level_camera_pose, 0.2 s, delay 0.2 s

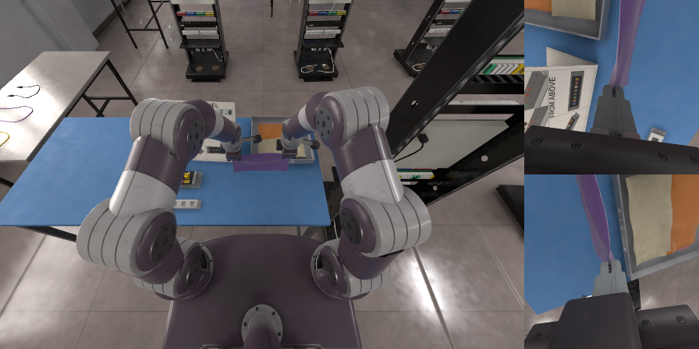R 98 637 487, 0 95 30, -1 -30 95, 2. L -102 637 479, -1 95 32, 0 32 -95, 2. Base. Camera 848, 0 85 52, 100 0 0
R524659372500595530499470595002 L474659370499595532500532405002 B500500500

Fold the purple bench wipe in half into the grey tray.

R541660381500592540500460592001 L491659379499591542500542409002
